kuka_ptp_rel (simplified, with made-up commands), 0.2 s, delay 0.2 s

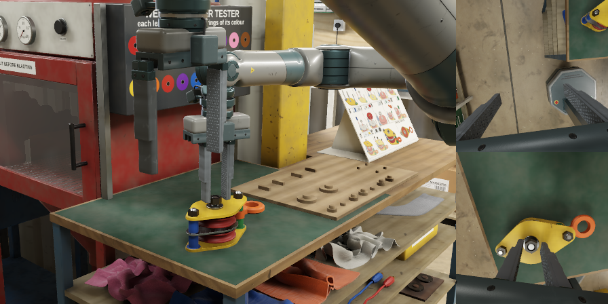R joints 87 3 -87 84 -94 92 -74, 591 99 100, 0 1 -100, -43 -90 -1, 35. L joints -10 116 23 126 118 -85 42, 408 418 282, 0 0 -100, 0 -100 0, 128. Torso joints 734. Base. Camera -68 985 474, 56 -79 -25, -81 -58 2

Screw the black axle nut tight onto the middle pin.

R: PTP_REL {A1 0.22, A2 0.15, A3 -0.23, A4 0.05, A5 0.48, A6 -0.30, A7 -17.52}
